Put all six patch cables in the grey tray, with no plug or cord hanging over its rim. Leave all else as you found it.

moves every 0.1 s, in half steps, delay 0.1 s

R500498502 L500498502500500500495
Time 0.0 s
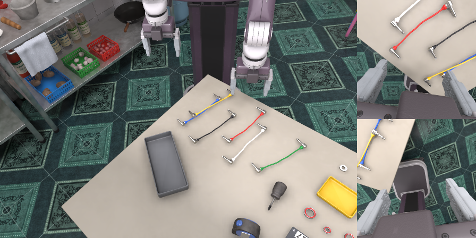C553 R473656441500600500401500516094e473542482 L543675406500600500401500517094e551561444

R486498506 L498502508500504500500
R462498510 L494508516500512500486
R434498517 L488516528500524500500
R410498521 L484524538500532500491
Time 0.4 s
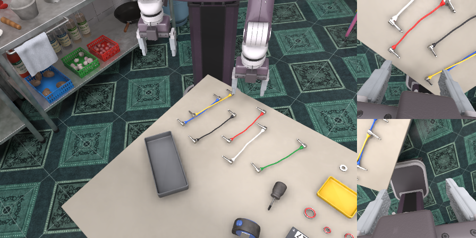C553 R468656442500600500401500516094e471542482 L542677408500600500403500523080e551561444

R416500521 L482528544500536500500
R440500517 L482530544500538500491
R468498510 L484530544500538500500
R488498504 L484530544500538500492
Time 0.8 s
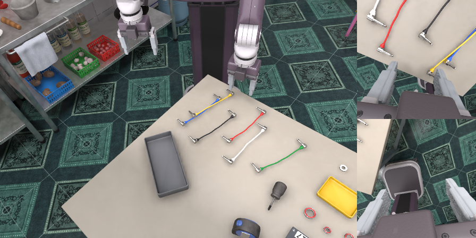C553 R453656445501600499401501516094e463542484 L538683416500600500412500548062e547563445

L486528544500538500500
L484528544500538502493
L484526540500534502500
L486522536500530500496
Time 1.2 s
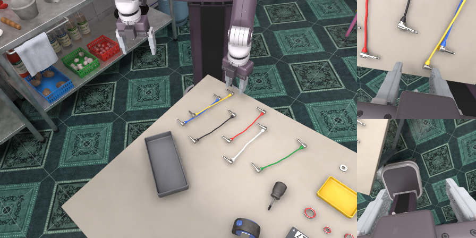C553 R452656445500600500401500516094e462542484 L535690425500600500429500571047e543566446

L490518530500524500500
L492514524500520500500
L494510518500514500500
L496506512500508500500
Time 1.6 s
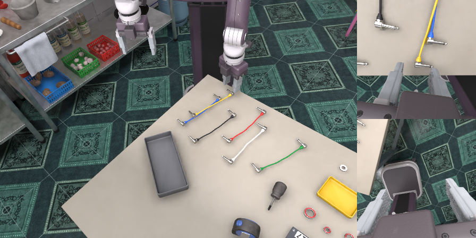C553 R452656445500600500401500516094e462542484 L532694431500600500443500582043e539569446

hold
hold
hold
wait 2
R502496504 L502498504
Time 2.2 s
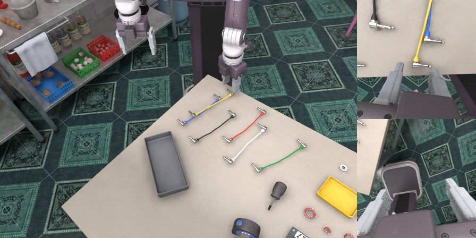C553 R452656445500600500401500516094e462542484 L532695432500600500445500583043e538570447

hold
hold
hold
L496522498500504500485
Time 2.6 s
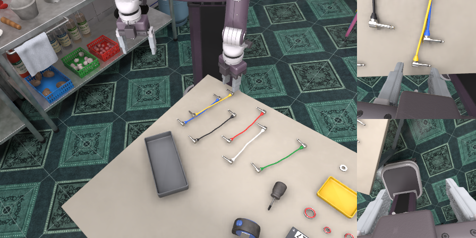C553 R452656446500600500401500516094e462542484 L532695432500600500445500583043e538570447

L490546494
L492554496
L496546498500502502500
L498532500
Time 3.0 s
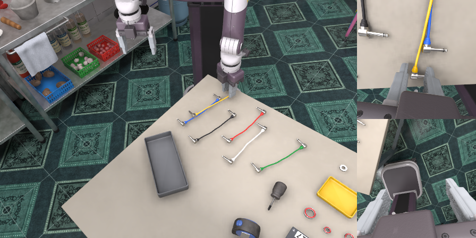C553 R452656446500600500401500516094e462542484 L530704431500600500446500584028e537577445

L500516500
L502506502498500500500
hold
hold
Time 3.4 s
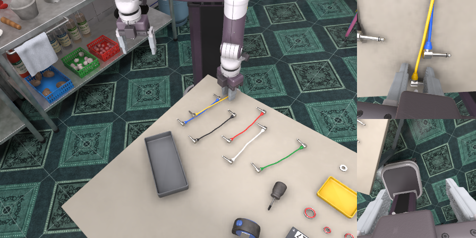C553 R452656446500600500401500516094e462542484 L530708431500600500447500585028e536582443

hold
L500500502
L500502502
hold
hold
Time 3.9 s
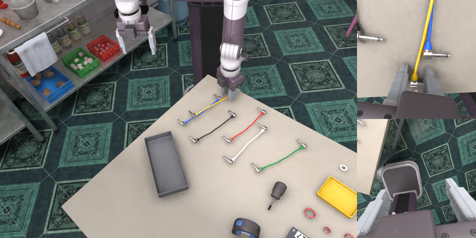C553 R452656446500600500401500516094e462542484 L530708431500600500447500585028e536582443

hold
L502496500500500500472
hold
hold
hold
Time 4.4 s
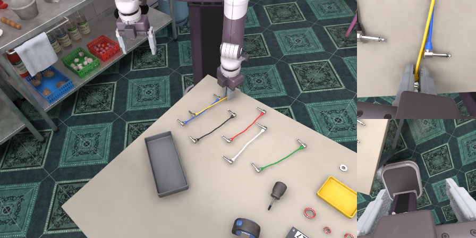C553 R452656446500600500401500516094e462542484 L530708431500600500447500585012e536582443

hold
hold
L482474492498496502500
L462446482496490502500
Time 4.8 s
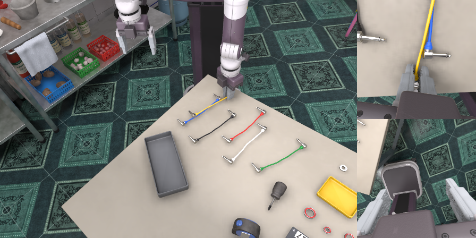C553 R452656446500600500401500516094e462542484 L530707431500600500446500584012e536582443

L444426476498484500500
L436420473500476500500
L430416469496472504500
L428420467490472508500
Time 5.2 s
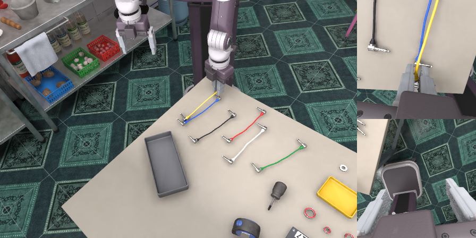C553 R452656446500600500401500516094e462542484 L518692425499600497435501576012e532571448

L428430465486472512500
L430442465486470512500
L436454469486470514500
L444462472486472514500
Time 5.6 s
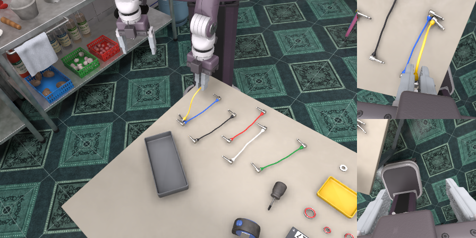C553 R452656446500600500401500516094e462542484 L502678418493599487420502560012e528562454

L458464474488472514500
L470464476490472514500
L482462476494472512500
L486456472498472510500
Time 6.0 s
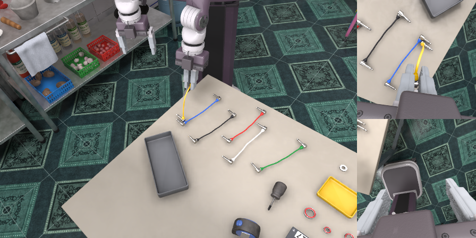C553 R452656446500600500401500516094e462542484 L494670412487597477409498541012e526559458

L484446460496472512500
L480442444490472516500
L477456424488472518500
L475474408488474518500
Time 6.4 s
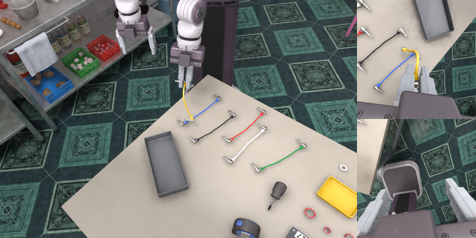C553 R452656446500600500401500516094e462542484 L489659402483594470403489522012e528555458

L471488396488474520500
L471496388488474520500
L473498386486474522500
L475498388486476522500
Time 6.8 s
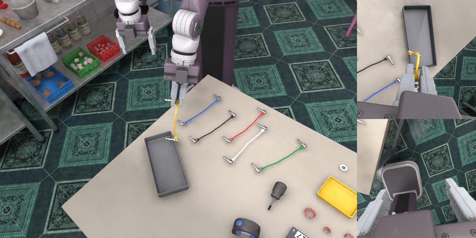C553 R452656446500600500401500516094e462542484 L483657379477589460403477504012e527564451

L479498396486478522500
L483500408486482520500
L487498426486486520500
L490498446486488518500
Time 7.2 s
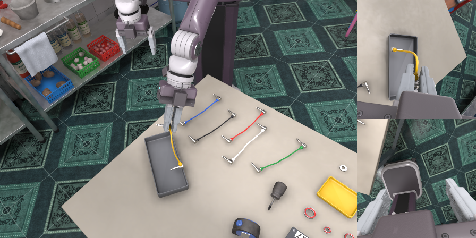C553 R452656446500600500401500516094e462542485 L478657358471581450408462491012e527581443

L494498462486492512500
L496500472490496508500
L498498486
L502498498498500502500
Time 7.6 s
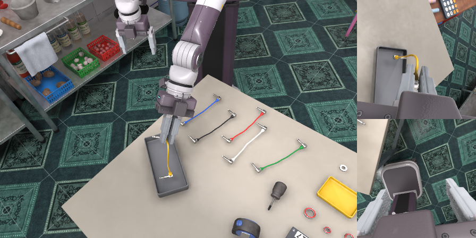C553 R452656446500600500401500516094e462542485 L476657350468575442412454490012e527591441

L502498502
hold
hold
hold
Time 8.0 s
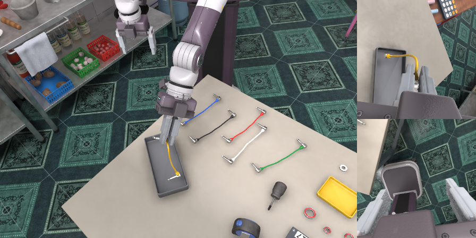C553 R452656446500600500401500516094e462542485 L476657349467575442412454490012e528592440

hold
hold
L504496504
hold
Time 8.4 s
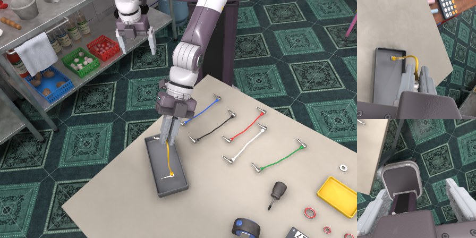C553 R452656446500600500401500516094e462542485 L476657349467575442412454490012e528592440

hold
L502498504
hold
hold
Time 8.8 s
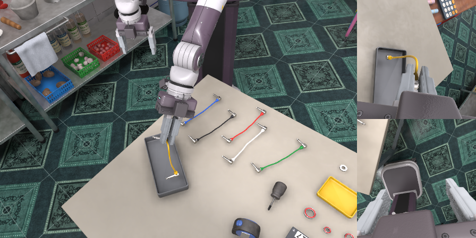C553 R452656446500600500401500516094e462542485 L476657350467575442412454490012e528591440

hold
hold
hold
hold
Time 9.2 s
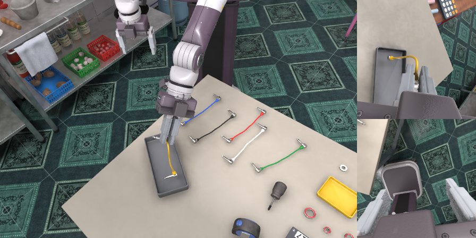C553 R452656446500600500401500516094e462542485 L476657350467575442412454490012e528591440

hold
hold
hold
hold
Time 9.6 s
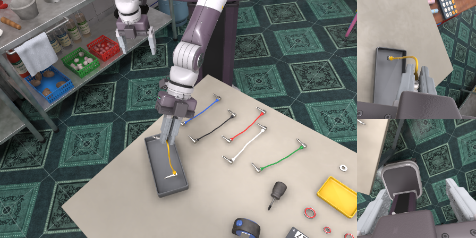C553 R452656446500600500401500516094e462542485 L476657350467575442412454490012e528591440

hold
hold
L504518496490500504500
L504542490484498508500
L506562488484498506500
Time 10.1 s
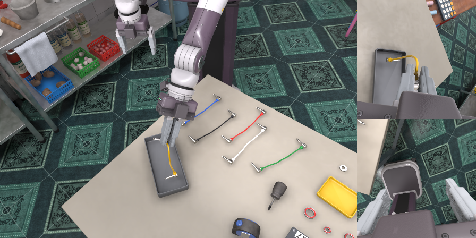C553 R452656446500600500401500516094e462542485 L477660349466572439413452492012e528592440

L506570490
L498568516506500498500
L486556546518502494500
L479542570524502492500
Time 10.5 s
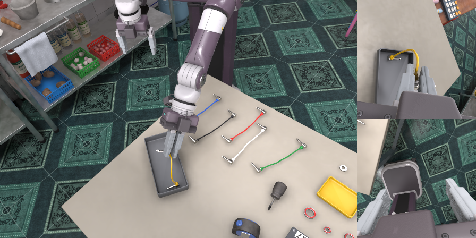C553 R452656445500600500401500516094e462542485 L476674349466571438413451492012e528605440

L477536580528502492500
L473540584526502494500
L475552582522504496500
L477564568512502500500
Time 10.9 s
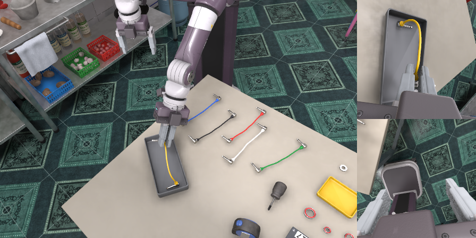C553 R452656446500600500401500516094e462542485 L470684366469583453410458485012e523603443

L480568550504502504500
L488568534498502506500
L494560524
L498542516498500504500
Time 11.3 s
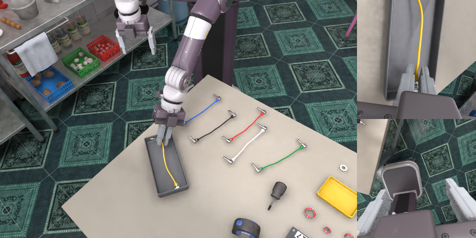C553 R452656446500600500401500516094e462542484 L467699375467584456411457485012e520610447

L500524508498500502511
L500510504
hold
hold
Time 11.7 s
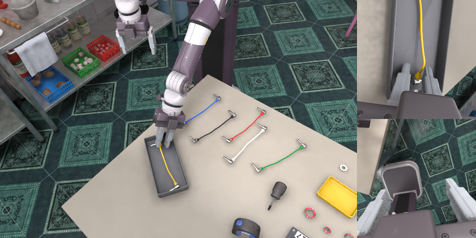C553 R452656446500600500401500516094e462542484 L466703376466583455411456485023e520615448

L504502504
hold
hold
hold
L510486508
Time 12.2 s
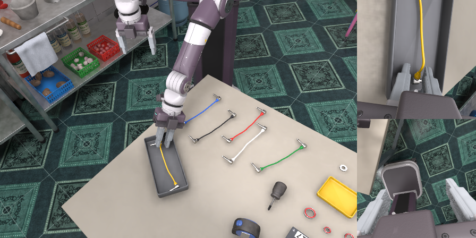C553 R452656446500600500401500516094e462542484 L466703376466583455412456485023e520615448

L520466514502500498500
L528438520510500494500
L540426530518502486503
L550432540516512482500
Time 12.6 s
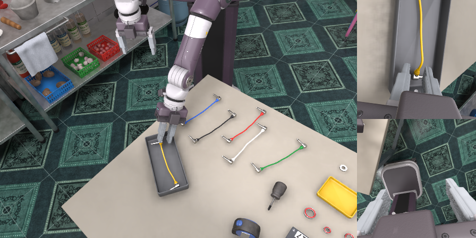C553 R452656446500600500401500516094e462542484 L469697379468584457411458484023e520604447

L558454549510522480500
L556478552508528478500
L552498550506530478503
L550508550506530480500
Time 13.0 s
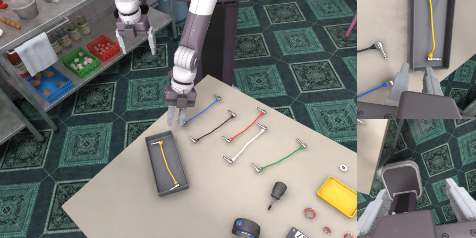C553 R452656446500600500401500516094e462542484 L480687388475591467404472494026e523585447

L548508548506530482500
L546508548506532482500
L548508548508532482504
L548508548510532482500
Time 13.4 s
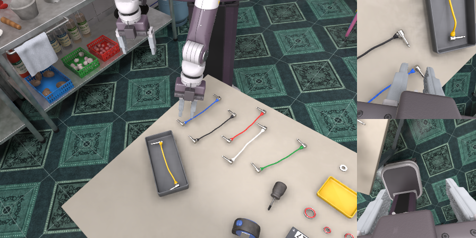C553 R452656446500600500401500516094e462542484 L490689398481595475402485516029e525580448

L548508548512532482500
L548508548510532484500
L548510548508532486505
L546508548508534488500
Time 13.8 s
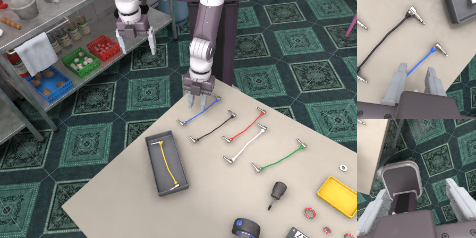C553 R452656446500600500401500516094e462542484 L500691408489598485407495537033e527577448

L548510548508534488500
L546508546508532490500
L544508546508530490503
L540508542508528492500
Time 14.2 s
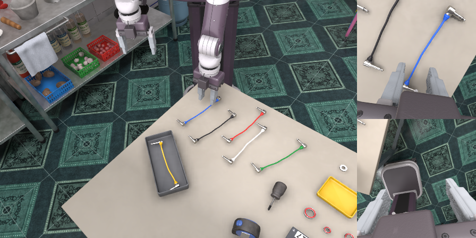C553 R452656446500600500401500516094e462542484 L510694417494600493419500559038e530575449

L536508536508524492500
L528504528508520494500
L522502524506516496500
L516502518502510498500
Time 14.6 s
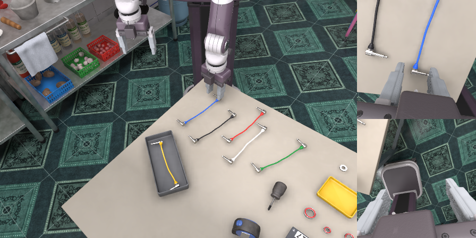C553 R452656446500600500401500516094e462542484 L517695424499600499431500573041e532574449

L510502510500506498500
hold
L502498502
hold
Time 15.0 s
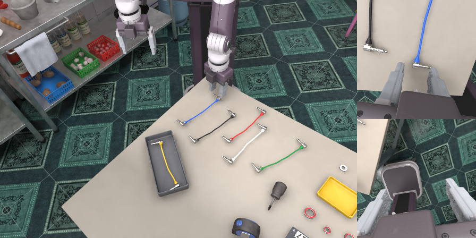C553 R452656446500600500401500516094e462542484 L519696427500600500436500576041e532574449

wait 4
L500498500
hold
hold
hold
L494520498500502500487
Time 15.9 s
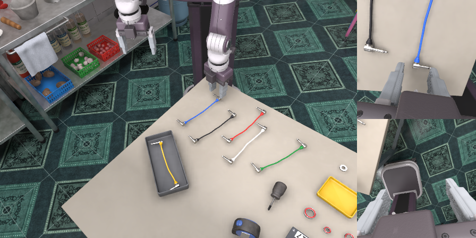C553 R452656446500600500401500516094e462542484 L519696426500600500435500576041e532574449

L488540494500506500500
L490548494
L494544496500504502500
L498532500
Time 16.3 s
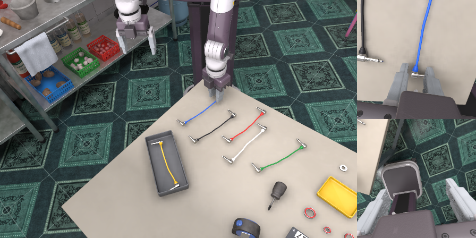C553 R452656446500600500401500516094e462542484 L517703425500600500437500578028e530581447

L500518502
hold
L502500502
hold
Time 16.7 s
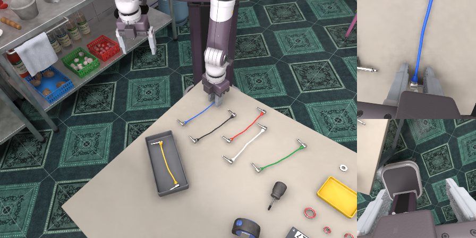C553 R452656446500600500401500516094e462542484 L517708425500600500438500579028e530585446

hold
L502498502500500500472
hold
hold
hold
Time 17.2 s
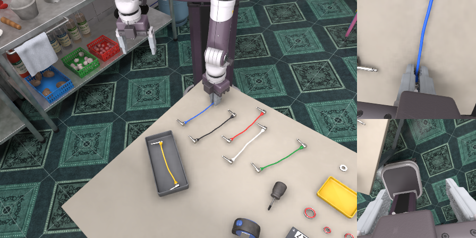C553 R452656446500600500401500516094e462542484 L517708425500600500438500579010e530585446

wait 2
L484472490496494500500
L464446480494490502500
L448426472490482506500
L440420469486474510500
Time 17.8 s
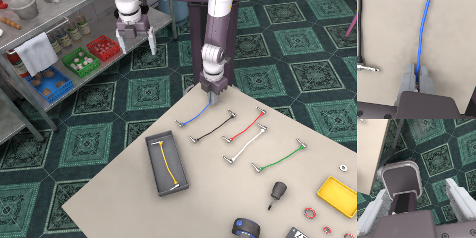C553 R452656446500600500401500516094e462542484 L513702423499600498435501576010e529581448

L436416465486468512500
L432418461486468514500
L432430459486468514500
L434444459488468514500
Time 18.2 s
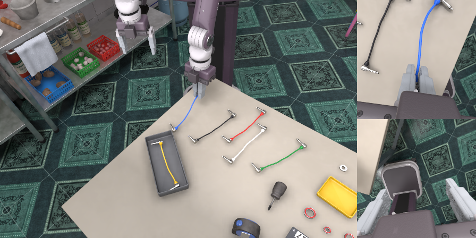C553 R452656446500600500401500516094e462542484 L499685415492599486420502560010e526570453

L440454463488468516500
L448462464488470516500
L462464464490470516500
L474464462494468516500
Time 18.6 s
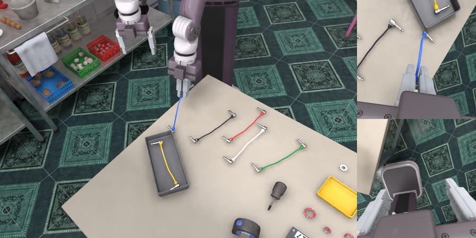C553 R452656446500600500401500516094e462542484 L486675407486596476408497540010e523567456

L484460458492470516500
L490456450490470518500
L491448436490470520500
L487440418490470520500
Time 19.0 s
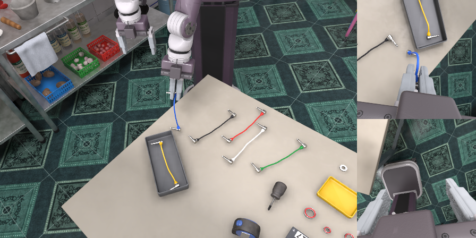C553 R452656446500600500401500516094e462542484 L481667397481593467403487518010e524566456

L485454402490472522500
L487474390490472522500
L489490384490476522500
L489496384488480522500
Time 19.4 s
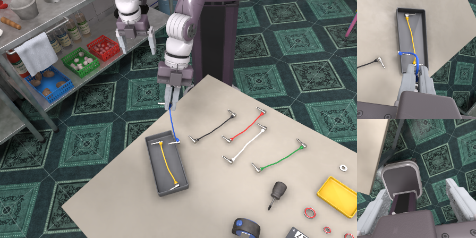C553 R452656446500600500401500516094e462542484 L478658377476587457404472498010e525571450

L491498400484484520500
L493498420482488518500
L497498438482492516500
L500498452482496514500
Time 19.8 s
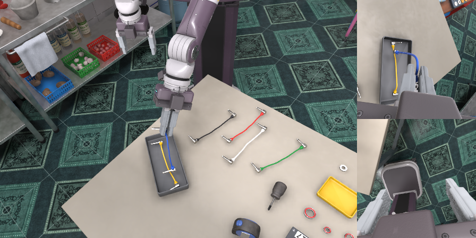C553 R452656445500600500401500516094e462542485 L475657355470579447410459489010e526588442

L502498472486498510500
hold
L502498502
hold
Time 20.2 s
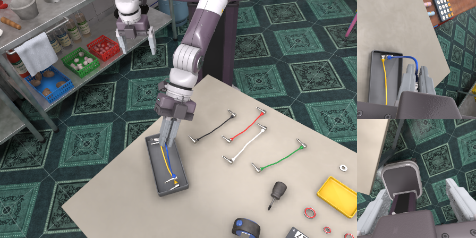C553 R452656446500600500401500516094e462542485 L475657348466572440413451491010e528594441

hold
hold
L500518498490500504500
L500542494482500508500
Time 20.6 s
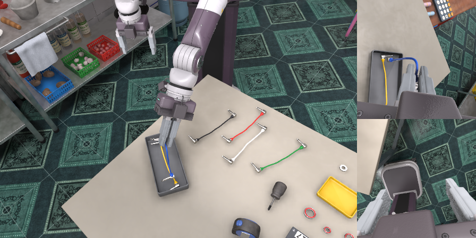C553 R452656446500600500401500516094e462542485 L475657348466572440413451491010e528594441

L502562494484500508500
L502570496
L494564518508500498500
L486554546520500492500
